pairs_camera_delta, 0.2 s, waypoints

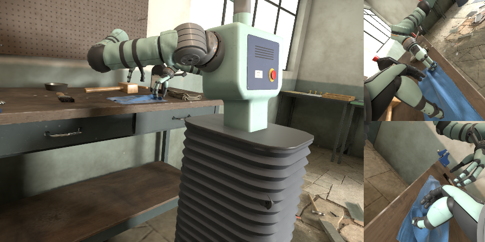R -115 -135 1284, -13 97 19, -70 5 -72, 32, tips 13 17 105, 18 62 105, 3 62 105. L -222 -199 1181, -7 96 26, -60 17 -78, 76, tips 13 5 104, 18 -83 105, 3 -84 105. Base. Camera 1085, 9 -97 -23

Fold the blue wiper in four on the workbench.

R: position x=-1 y=+11 z=+3 rotation rx=+0.0 ry=+0.0 rz=+0.0 grip=-1 thumb thumb_x=+0 thumb_y=+0 thumb_z=+0 index index_x=+0 index_y=-1 index_z=+0 middle middle_x=+0 middle_y=+0 middle_z=+0 | L: position x=+0 y=+0 z=+0 grip=-1 thumb thumb_x=+0 thumb_y=+0 thumb_z=+0 index index_x=+0 index_y=+0 index_z=+0 middle middle_x=+0 middle_y=+0 middle_z=+0 | base forward=+0 left=+0 turn_left=+0.0
